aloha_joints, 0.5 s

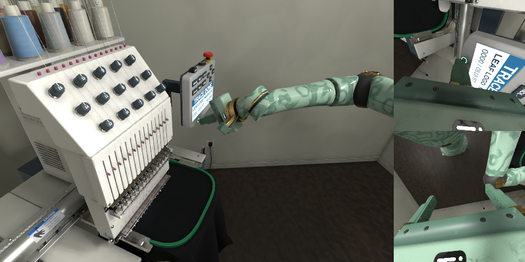R joints 143 2 -88 76 -87 130 -146, 281 46 1542, 0 0 -100, 0 100 0, 110. L joints 82 -15 97 109 135 61 5, 446 608 1213, 55 62 -56, 38 41 83, 0. Torso joints 533. Camera -179 690 1591, 83 -8 -55, -8 -100 2
[1.430, -0.255, 1.686, 1.910, 2.363, 1.071, 0.090, 0.00, 2.493, 0.034, -1.542, 1.322, -1.511, 2.274, -2.549, 1.00, 0.533]

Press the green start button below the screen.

[1.429, -0.224, 1.683, 1.866, 2.358, 1.058, 0.106, 0.00, 2.493, 0.027, -1.546, 1.313, -1.513, 2.276, -2.554, 1.00, 0.533]
